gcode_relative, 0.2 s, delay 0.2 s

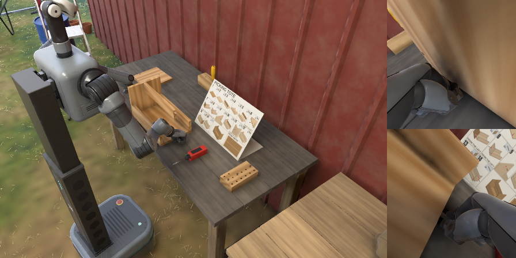R 483 -161 775, -1 -7 -100, 98 -18 1, 0, tips 37 63 102, 25 43 64, 6 40 65, -13 37 60. L 549 272 779, -13 -19 -97, -84 54 0, 0, tips 38 -63 104, 25 -43 64, 6 -40 65, -13 -37 59. Base. Camera -360 -1198 2048, 51 55 -66, 72 -69 -1

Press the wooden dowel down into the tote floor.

T1 G91 G1 X-3.0 Y-14.1 Z8.4 A0.1 B-0.1 C0.7 S0.0
T2 G91 G1 X1.4 Y13.3 Z6.3 A-0.1 B0.2 C-0.5 S0.0
